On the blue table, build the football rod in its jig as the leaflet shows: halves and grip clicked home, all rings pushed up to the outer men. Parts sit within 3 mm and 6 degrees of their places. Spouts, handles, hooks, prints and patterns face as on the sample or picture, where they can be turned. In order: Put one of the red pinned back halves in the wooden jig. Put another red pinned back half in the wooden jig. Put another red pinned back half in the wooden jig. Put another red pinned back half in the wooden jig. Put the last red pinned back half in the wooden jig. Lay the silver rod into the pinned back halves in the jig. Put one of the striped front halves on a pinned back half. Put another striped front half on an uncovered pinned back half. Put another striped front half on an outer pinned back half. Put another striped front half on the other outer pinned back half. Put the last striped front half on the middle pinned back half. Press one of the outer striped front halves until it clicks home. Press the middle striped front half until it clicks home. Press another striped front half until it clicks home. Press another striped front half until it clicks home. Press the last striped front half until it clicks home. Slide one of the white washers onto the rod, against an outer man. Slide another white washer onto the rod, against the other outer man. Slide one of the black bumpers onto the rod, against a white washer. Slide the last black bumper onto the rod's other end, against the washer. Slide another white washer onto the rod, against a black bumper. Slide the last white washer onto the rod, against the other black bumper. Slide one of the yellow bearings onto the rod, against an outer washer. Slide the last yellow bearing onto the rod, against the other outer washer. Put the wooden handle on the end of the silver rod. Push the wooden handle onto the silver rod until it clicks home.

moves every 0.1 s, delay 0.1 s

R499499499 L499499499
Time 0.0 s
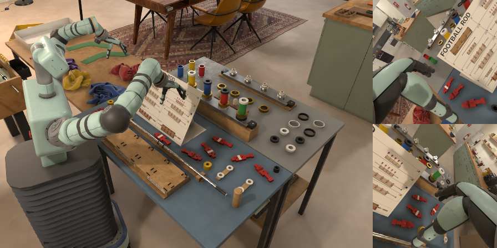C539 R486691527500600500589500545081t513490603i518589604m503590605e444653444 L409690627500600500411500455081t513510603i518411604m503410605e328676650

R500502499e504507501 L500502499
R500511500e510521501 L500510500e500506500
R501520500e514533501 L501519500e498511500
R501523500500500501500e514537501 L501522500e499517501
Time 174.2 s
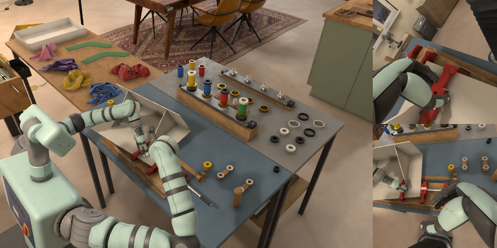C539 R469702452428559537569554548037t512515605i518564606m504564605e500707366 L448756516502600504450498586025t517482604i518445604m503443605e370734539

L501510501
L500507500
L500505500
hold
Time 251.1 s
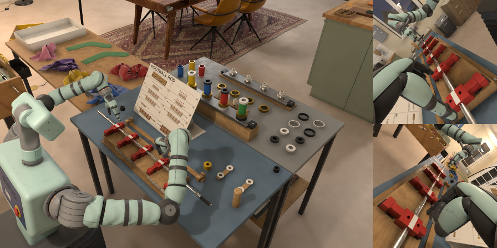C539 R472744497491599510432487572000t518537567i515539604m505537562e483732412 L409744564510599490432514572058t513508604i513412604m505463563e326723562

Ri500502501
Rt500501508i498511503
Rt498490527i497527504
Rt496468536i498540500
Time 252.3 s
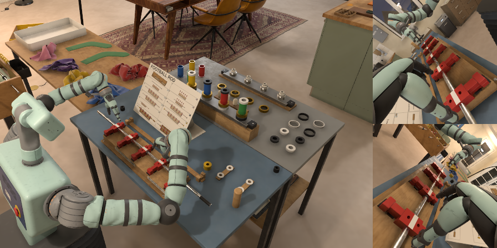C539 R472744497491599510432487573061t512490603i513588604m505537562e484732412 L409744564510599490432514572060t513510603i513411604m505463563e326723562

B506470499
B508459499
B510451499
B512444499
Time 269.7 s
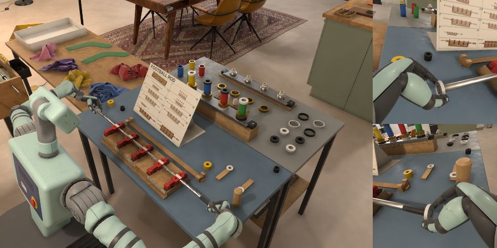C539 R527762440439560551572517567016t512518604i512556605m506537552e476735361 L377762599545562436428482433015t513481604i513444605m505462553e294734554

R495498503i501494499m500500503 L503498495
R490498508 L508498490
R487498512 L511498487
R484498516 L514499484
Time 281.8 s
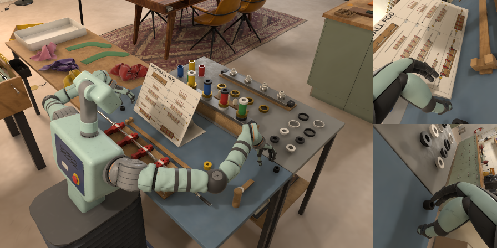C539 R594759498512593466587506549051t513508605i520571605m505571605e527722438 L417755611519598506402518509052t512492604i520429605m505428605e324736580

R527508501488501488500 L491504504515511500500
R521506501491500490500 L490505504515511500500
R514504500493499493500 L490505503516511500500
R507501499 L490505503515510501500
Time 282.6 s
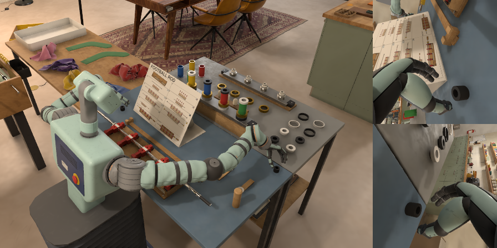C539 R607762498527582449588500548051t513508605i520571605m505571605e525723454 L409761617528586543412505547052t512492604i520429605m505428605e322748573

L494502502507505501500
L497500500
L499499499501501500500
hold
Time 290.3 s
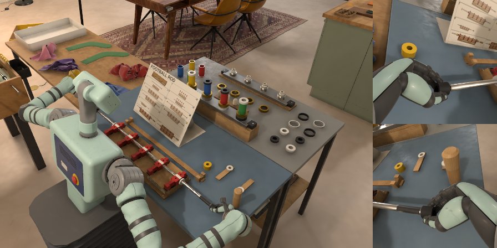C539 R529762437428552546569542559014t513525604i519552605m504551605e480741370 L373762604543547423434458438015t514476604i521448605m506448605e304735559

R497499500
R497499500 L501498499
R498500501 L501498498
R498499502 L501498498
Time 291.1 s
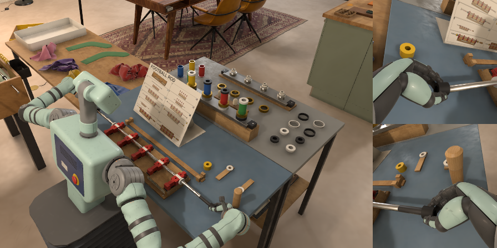C539 R528762438428552546569542559014t512525604i519552605m504551605e480741369 L374762603543547423435458437015t513476604i521448605m506448605e303735558

R493499505 L502500498t503476491i497512495m499511495
L502500497t504474489i497514494m499513494
L501500496
R496499502 L502499495
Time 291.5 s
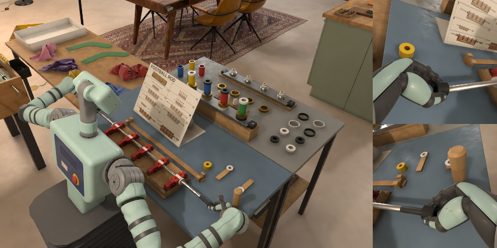C539 R527762439428552546569542559016t512524604i519553605m504553605e479742369 L374762603543547423434458437014t512475604i520449605m506448604e303735558

L503499495
L504500494
L504499493
L503499494
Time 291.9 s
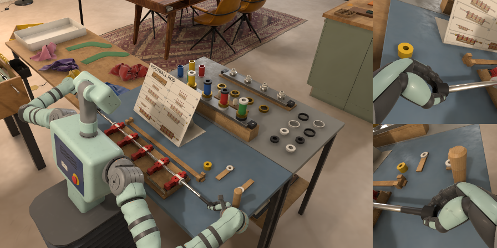C539 R527762440428552546569542559018t511523604i519553605m504553605e479742369 L375762602543547423434458437015t511476604i520449605m506448605e303735558

hold
Lt507472489i498513495
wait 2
R496500502 L502499495499498499500
R496499503500499499500 L503500495499496499500
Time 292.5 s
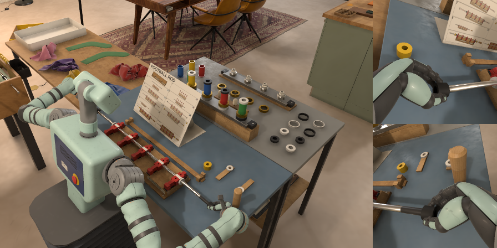C539 R527762440428552546569542559018t511523604i519553605m504554605e479742369 L375762602544547423435458437017t511478604i520449605m506447605e303735558

R495499504 L504500494499497499500
R494500505500499500500 L505500493500498499500
R493500506m501485493 L506500492t508470488
R493500506 L506499492
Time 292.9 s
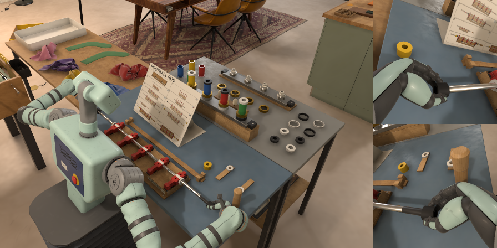C539 R527761440428553545568542559018t511523604i519553605m504554605e480742369 L376762601548545425437458435018t511478604i520449605m506447605e302736556

R493500506 L506499492
R493499505 L505499492
L504499494
Rt508528489i498486495
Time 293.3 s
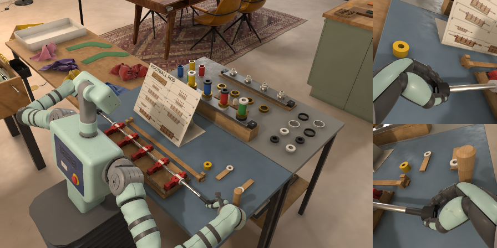C539 R525762442428553545568542560018t510523604i519553605m506554605e479742369 L378762599548546425437458435018t512478604i520448605m506447605e302737555

hold
hold
R493500506 L505499493501501501500
R489500510 L508499489502502502500
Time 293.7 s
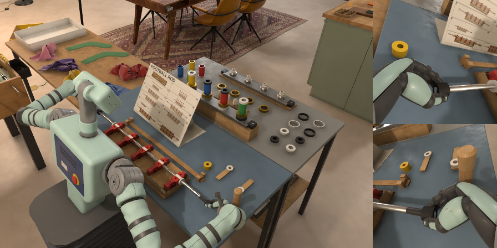C539 R525762442428553545568542560018t510522604i519553605m506554605e479742369 L378762599548545425437458435018t513478604i520448605m506447605e302737555

R488500511 L510499488503502503500
R487499512 L511499488503502503500
R485500514 L512499486502502502500
R483500517t508529488e496509502 L513499484502501502500
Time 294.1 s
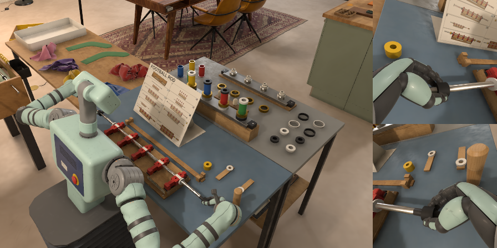C539 R521762446428553545568542560018t511522604i519553605m506553605e479742369 L381762596544550425437458435018t513478604i520448605m506447605e302736555

R480499520 L517499480
R478499522 L521499476
R477500523 L523499474e502508498
R476500523 L523500474e503509499
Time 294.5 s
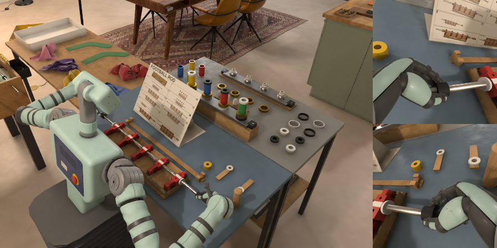C539 R515762453428553545568542560018t511522604i519553605m506553605e478745370 L387762589542553426437458434018t512478604i520448605m506447605e301735555

R476499523 L523499474e502503501
R477499523 L523499473e502502502
R478499521 L523500474
R479499519t509529488 L521499476
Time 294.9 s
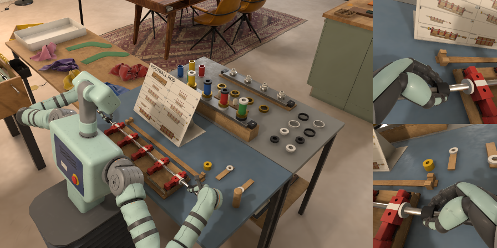C539 R506762463428553545568542560018t511522604i519553605m506553605e478746371 L396762580542553426437458434018t512478604i520448605m506447605e302737555

R483499516 L517499480
R488499512 L513500484
R490499509 L509499487
R491499507e500506503 L507499490
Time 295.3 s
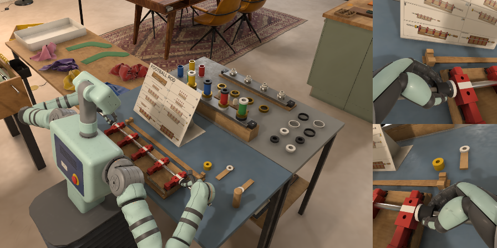C539 R500762469428553545568542560018t513522604i519553605m506553605e480747372 L403762573542553426437458434018t512478604i520448605m506447605e303737557

L505500492
Rt503529488m499487494
hold
hold
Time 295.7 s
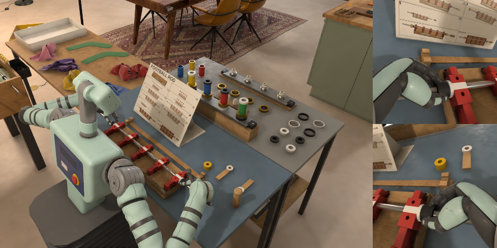C539 R500762470428553545568542560018t513522604i519553605m506553605e480748373 L404762571542552426437458434018t513478604i520448605m506447605e304737557

R497499500t504525491i499488496m499488495 L500499498t507474490i498511496m499512494
R499499498t502511497i500495498m499495498 L499499499t503489497i499505499m499505498
Rt500499500i499500500m500500499 Lt499500500i500499500m500499500
Ri499501500m500501500 Lt499501500
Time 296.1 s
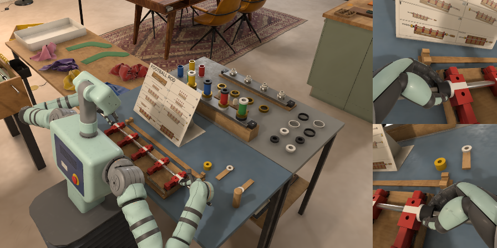C539 R500762470428552545568542560019t512522604i520553605m506553605e480748373 L404762571542552426437458435019t513479604i521448605m505447605e304737557

Rt500498500i499501500m501501500 Lt500502500i500499500m501499500
Rt500498500i500502500m500502500 Lt500502500i500498500m500498500
Rt500496500i500504500m500504500 Lt500504500i500495500m500496500
Rt500493500i500510500m500510499 Lt500507500i500489500m500490500
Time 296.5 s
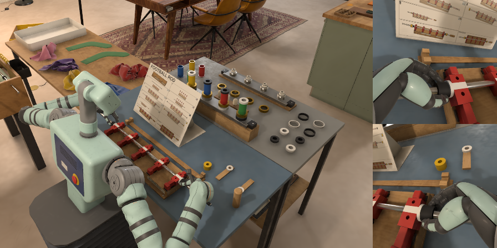C539 R499762470428553545568542560025t512519604i519556605m506556605e480748373 L404762571542552426437458435024t512481605i521445605m506444605e304737557

Rt501495500i501511500m500508500 Lt500505500i499490500m500492500
Ri501506500 Li499494500
Ri501501500
Lt500499500
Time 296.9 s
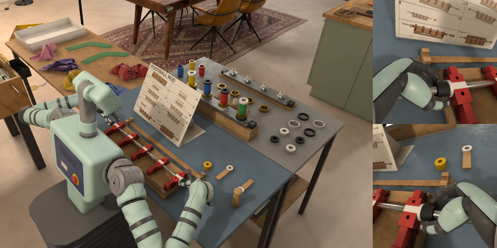C539 R499762470428553545568542560039t513514604i520565605m506565605e480748373 L404762571542552426437458434038t512486605i520435605m506436605e304737557

Lt500499500
R500498500
hold
R500499499
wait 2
R505490499 L499489505
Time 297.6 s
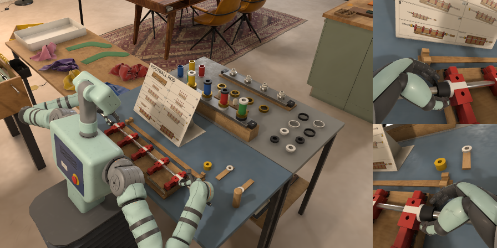C539 R500762470428553545568542560039t513513604i520565605m506565605e480748373 L404762571542552426437458434038t512486605i520435605m506436605e304737557

R510479499 L499479511
R512470499 L499470511
R510465498 L499465509
R505468498e512484501 L498468505
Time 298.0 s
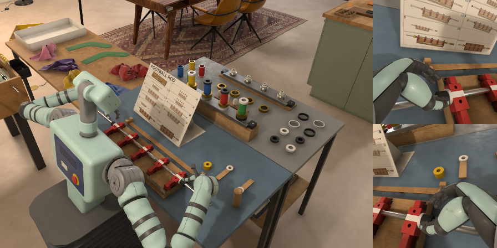C539 R504752469428553545568542560039t513513604i520565605m506565605e485742373 L404752575542553426437458434038t512486605i520435605m506436605e304732560

R501475499 L499475501
R499486500 L499486499
hold
hold
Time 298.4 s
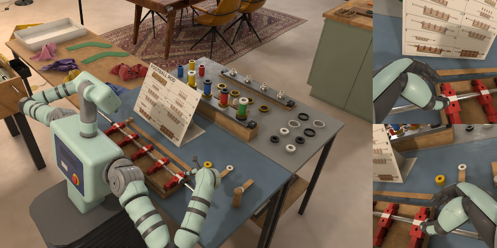C539 R505744469428553545568542560039t513513604i520565605m506565605e489736373 L404744576542552426437458434038t512486605i520435605m506436605e304727563

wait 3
Lt500503501i499496501m499503498
Lt500510501i497488501m498516489
Lt500518500i495481500m499523476
Lt501521498i495481498m500523465
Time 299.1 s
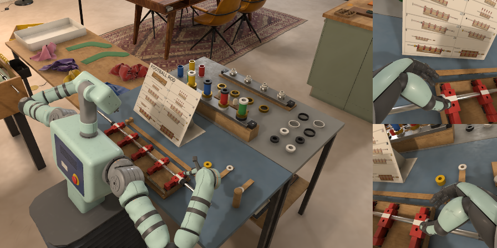C539 R505744469428553545568542560039t513513604i520565605m506565605e489737373 L404744576542552426437458434042t512491606i518427607m504446599e304727563

Li496487497m502512470
Lt500509498m501505481
hold
hold
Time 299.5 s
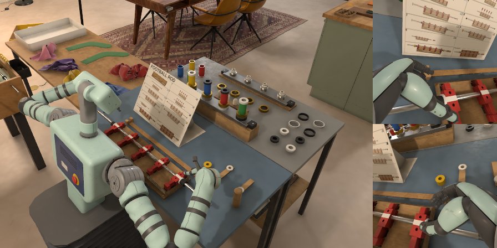C539 R505744469428553545568542560039t513513604i520565605m506565605e489737373 L404744576542552426437458434060t513510603i514412604m505463564e304727563

Lm500500499
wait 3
L504495501502501498500t500492501i499504501
L510492502505501496500t500486501i499510501
L516489504508501493500t500486501i499512501
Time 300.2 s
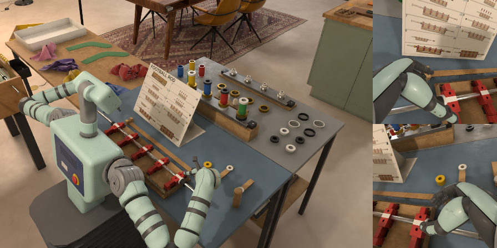C539 R505744469428553545568542560039t513513604i520565605m506565605e489737373 L405743576542553426436459434058t512509604i513413605m505464563e305727563

L519486505511502491500t500497501i500503501
L522485506512502491500t501487500i501512500m500500498e513508514
L523485506512502490500t500497500i500501499m500500499
L522485505512502490500t500499499i500498498
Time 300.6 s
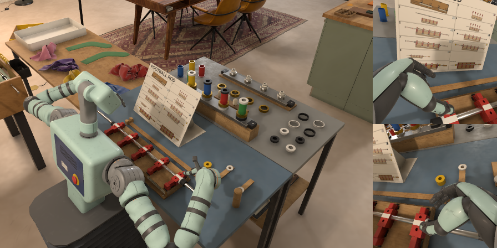C539 R505744469428553545568542560039t513513604i520565605m506565605e489736373 L413738579547558433431477431041t513497605i513423607m505463562e309729569

L519486504511501491500t500503499i500497499m500500501
L514489503508501493500t500492499i500508500m500500499
L509493502505501495500t500501500i500503500m500500501
L504496501t500502500
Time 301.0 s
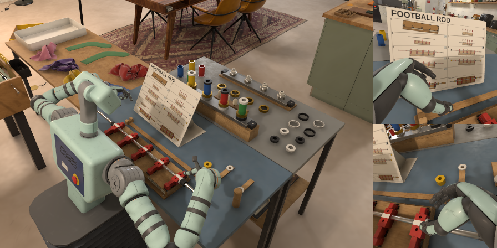C539 R505744469428553545568542560039t513513604i520565605m506565605e489737373 L422733581553561441427497431036t513493604i513426605m505463562e314731573

Lm500500501
hold
hold
B499498500
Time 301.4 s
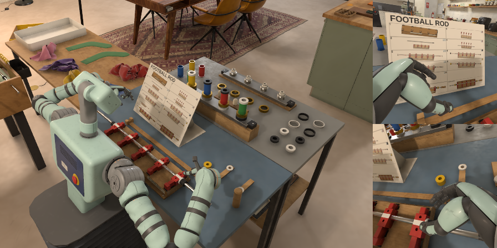C539 R505744469428553545568542560039t513513604i520565605m506565605e489737373 L424733582554561442427500432037t513495604i513427605m505464563e315731574

B494491500
L500498499501500500500 B488481500
R500499494 B482472500
B477464500
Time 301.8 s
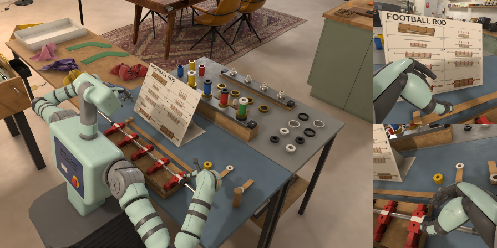C539 R506744464428553545568542560039t513513604i520565605m506565605e489737368 L424733577554561442427500432037t513495604i513427605m505464563e316731569

B472456500
B469451500
B467447500
B465445500
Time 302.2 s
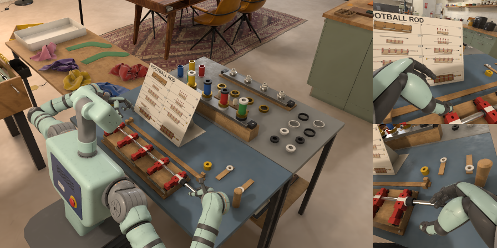C539 R510744440428553545568542560039t513513604i520565605m506565605e493737346 L429732553554562443427500432037t513495604i513427605m505464563e320731548

B465446500
B467448500
B469451499
B472457499
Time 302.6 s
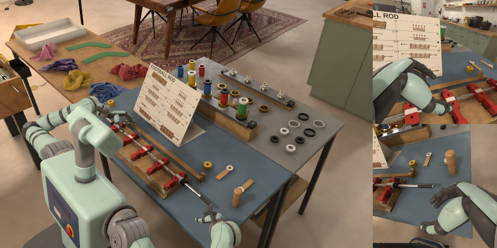C539 R516744409428552545568542560039t513513604i520565605m506565605e500737313 L435732522554562443427500432037t513495604i513427605m505464563e327731514

B477464500
B483472500
B488481500
B494491500
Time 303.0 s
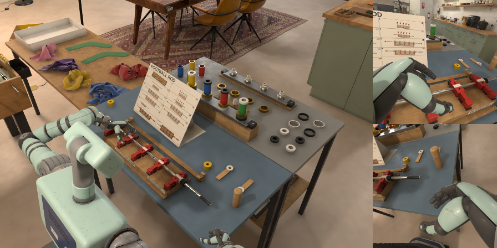C539 R519744394428552545568542560039t513513604i520565605m506565605e503736300 L438732507554562443427500432037t513495604i513427605m505464563e329731502

hold
hold
hold
hold
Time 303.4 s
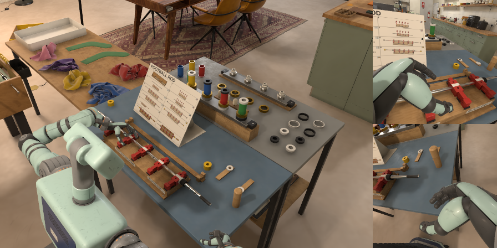C539 R519744394428553545568542560039t513513604i520565605m506565605e503736297 L438733507554562442427500432037t513495604i513427605m505464563e330731499

hold
hold
hold
L499499500
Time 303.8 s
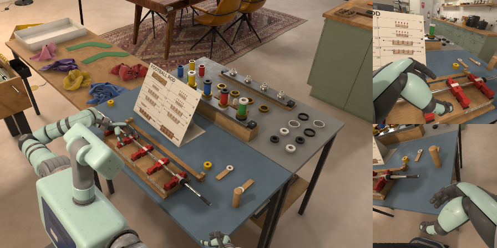C539 R519744393428552545568542560039t513513604i520565605m506565605e503737297 L438732506554562443427500432037t513495604i513427605m505464563e330731499

hold
hold
L506500499503501500500
L516502498506503501500
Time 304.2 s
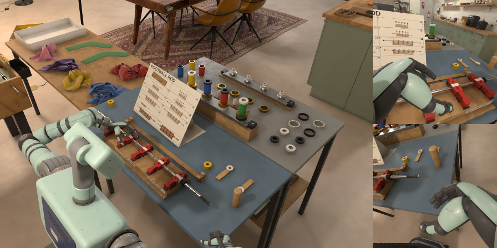C539 R519744393428553545568542560039t513513604i520565605m506565605e503737297 L439733506553563443427501432037t513495604i513427605m505464563e330731500

L528505497510506502500
L537507497513507503500e530479528
L541508497515508503500e540485530
L541508497516508503500e546499528
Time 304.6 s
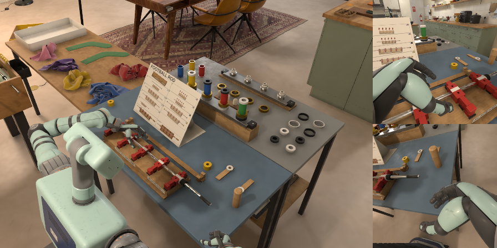C539 R519744394428553545568542560039t513513604i520565605m506565605e503736297 L452736506546573449421508440037t513495604i513427605m505464563e339724508

L541508496517508503500
L541507496517509503500
L540507495517509503500
L540508495517509502500
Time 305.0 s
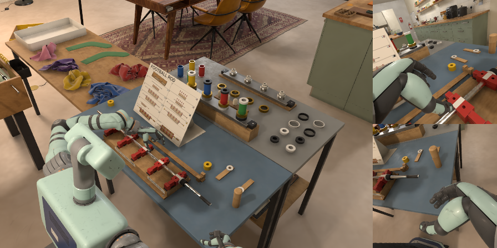C539 R519744394428553545568542560039t513513604i520565605m506565605e503737297 L470741505536586463413517454037t513495604i513427605m505464563e360727518

L539508495517509502500
L539508494517509503500
L538507495517508503500
L538507495517508503500
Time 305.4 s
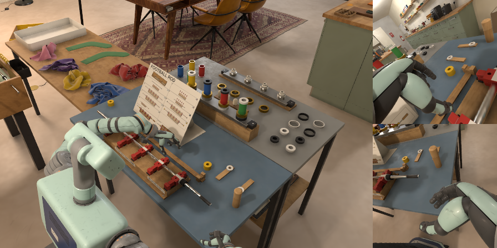C539 R519744393428553545568542560039t513513604i520565605m506565605e503737297 L489746503527595484406523474037t513495604i513427605m505464563e386732522

L537508495517509503500
L537509495517509503500
L538509495517509503500
L537508495517509503500
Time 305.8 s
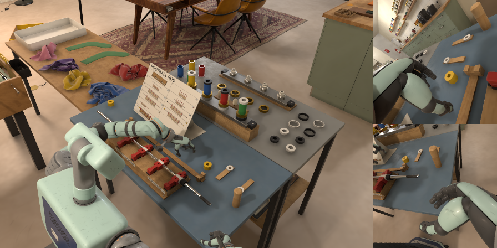C539 R519744393428553545568542560039t513513604i520565605m506565605e503737297 L504750502522598503403522491037t513495604i513427605m505464563e401733520

L537508495517509502500
L538509495517509502500
L539510495516509503500
L539510495516509503500
